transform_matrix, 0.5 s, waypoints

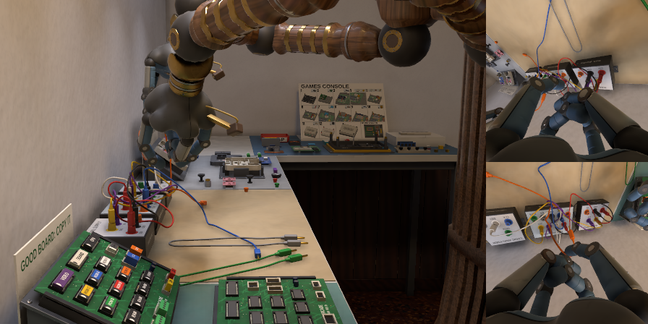R 703 -110 250, 31 27 -91, 68 60 42, 0, tips 0 21 145, 8 -1 175, 0 -24 104, -9 0 175. L 654 87 188, 19 -54 -82, -27 77 -57, 0, tips 0 -20 149, 20 0 179, 0 24 106, -20 0 179. Base. Camera 581 1174 383, -6 -98 -18, -100 6 0
right matrix: -0.660 0.682 0.315 0.703 0.751 0.601 0.273 -0.110 -0.003 0.416 -0.909 0.250; gripper: 0.000; thumb: 0.000 0.021 0.145; index: 0.008 -0.001 0.175; middle: 0.000 -0.024 0.104; ring: -0.009 0.000 0.175
left matrix: -0.943 -0.274 0.190 0.654 -0.333 0.771 -0.542 0.087 0.003 -0.575 -0.818 0.188; gripper: 0.000; thumb: 0.000 -0.020 0.149; index: 0.020 0.000 0.179; middle: 0.000 0.024 0.106; ring: -0.020 0.000 0.179
base: 0.000 0.000 0.000

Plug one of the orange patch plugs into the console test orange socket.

right matrix: -0.666 0.675 0.318 0.702 0.746 0.604 0.281 -0.111 -0.002 0.424 -0.906 0.256; thumb: 0.000 0.026 0.140; index: 0.001 -0.001 0.170; middle: 0.000 -0.024 0.108; ring: -0.001 0.000 0.170
left matrix: -0.943 -0.274 0.190 0.654 -0.334 0.771 -0.542 0.087 0.002 -0.574 -0.819 0.188; thumb: 0.000 -0.026 0.140; middle: 0.000 0.025 0.114
